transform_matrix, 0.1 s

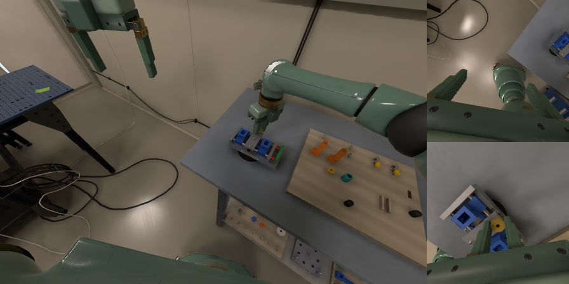R 584 -79 90, 0 0 -100, 64 -77 0, 24. L 444 259 358, 0 0 -100, 0 -100 0, 110. Base. Camera 162 15 514, 61 12 -78, 19 -98 0
right matrix: 0.770 0.638 0.000 0.584 0.638 -0.770 -0.001 -0.079 -0.001 0.001 -1.000 0.090; gripper: 0.024
left matrix: 1.000 0.000 0.001 0.444 0.000 -1.000 0.000 0.259 0.001 0.000 -1.000 0.358; gripper: 0.110
base: 0.000 0.000 0.000

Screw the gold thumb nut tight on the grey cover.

right matrix: 0.983 0.184 -0.001 0.584 0.184 -0.983 -0.001 -0.080 -0.002 0.001 -1.000 0.090; gripper: 0.000
left matrix: 1.000 0.000 0.002 0.444 0.000 -1.000 0.000 0.259 0.002 0.000 -1.000 0.358
